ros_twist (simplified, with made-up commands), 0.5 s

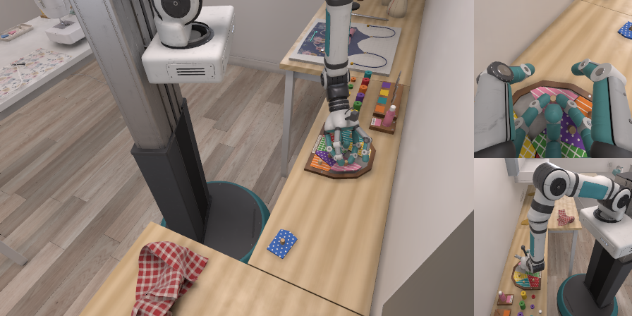R 518 -133 41, 15 -73 -67, -69 41 -60, 46, tips 0 -59 146, 57 -18 147, 7 11 147, 13 -17 93, -12 -4 147. Base. Camera 298 -751 714, -12 67 -73, 99 10 -8

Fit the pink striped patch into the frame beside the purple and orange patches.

twist: {linear: {x: -0.002, y: -0.003, z: -0.009}, angular: {x: 0.00, y: 0.00, z: 0.02}}
gripper: {position: 0.031}
thumb: {thumb_x: 0.000, thumb_y: 0.000, thumb_z: 0.000}
index: {index_x: 0.000, index_y: 0.000, index_z: 0.000}
middle: {middle_x: 0.000, middle_y: 0.000, middle_z: 0.000}
ring: {ring_x: 0.000, ring_y: 0.000, ring_z: 0.000}
little: {little_x: 0.000, little_y: 0.000, little_z: 0.000}
cmd_vel: {linear: {x: 0.000, y: 0.000}, angular: {z: 0.000}}
